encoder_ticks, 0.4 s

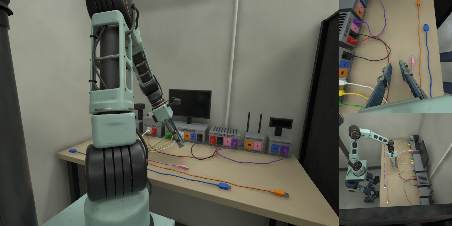R joints -44 16 -28 115 -28 55 108, 464 10 94, 16 -47 -87, -95 -30 -1, 25. Torso joints 264. Base. Camera -218 -215 363, 91 37 -19, 38 -92 2
1545,2228,1734,3351,1726,2669,3272,25,264,0,0,2048

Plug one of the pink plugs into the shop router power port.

1532,2227,1711,3403,1758,2707,3416,25,264,0,0,2048
